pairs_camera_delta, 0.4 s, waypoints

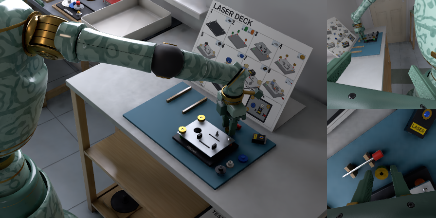R 213 60 1717, 0 75 66, 38 61 -70, 33. L -466 -324 1815, 72 59 -36, -68 70 -21, 110. Base. Camera 1195, 0 -76 -65

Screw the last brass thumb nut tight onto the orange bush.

R: position x=+0 y=+3 z=+3 rotation rx=+0.0 ry=-0.1 rz=-0.2 | L: position x=+0 y=+0 z=+0
